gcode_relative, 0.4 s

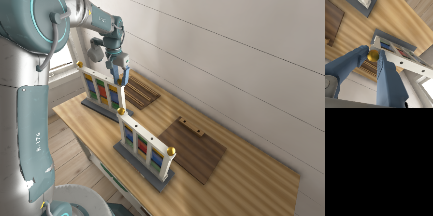R 547 274 1017, 0 -1 -100, -23 97 -1, 26. Base. Camera 141 -202 1500, 60 32 -73, 56 -82 11

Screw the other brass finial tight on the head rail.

G91 G1 X9.9 Y-3.8 Z-0.1 A-0.2 B0.3 C-50.4 S0.0
